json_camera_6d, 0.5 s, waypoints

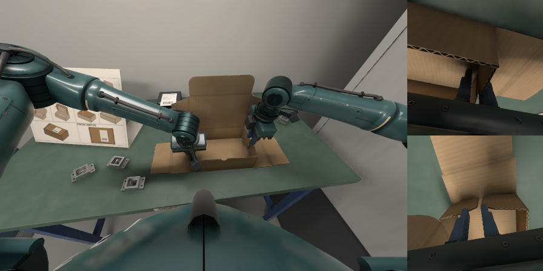R 181 12 512, -3 58 81, 9 81 -58, 22. L -52 63 533, -4 40 91, -99 7 -8, 14. Base. Head 0 46. Camera 447, 0 -70 -72
{"right": {"position": [0.181, 0.012, 0.512], "rotation": [0.996, -0.055, 0.071, 0.086, 0.809, -0.581], "gripper": 0.022}, "left": {"position": [-0.052, 0.063, 0.533], "rotation": [0.093, 0.913, -0.397, -0.995, 0.068, -0.076], "gripper": 0.014}, "base": [0.000, 0.000, 0.000], "head": [0.001, 0.798]}

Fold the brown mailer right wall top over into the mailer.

{"right": {"position": [0.181, 0.014, 0.515], "rotation": [0.996, -0.058, 0.067, 0.086, 0.805, -0.587], "gripper": 0.022}, "left": {"position": [-0.053, 0.063, 0.534], "rotation": [0.093, 0.915, -0.393, -0.995, 0.070, -0.073], "gripper": 0.000}, "base": [0.000, 0.000, 0.000], "head": [0.005, 0.796]}
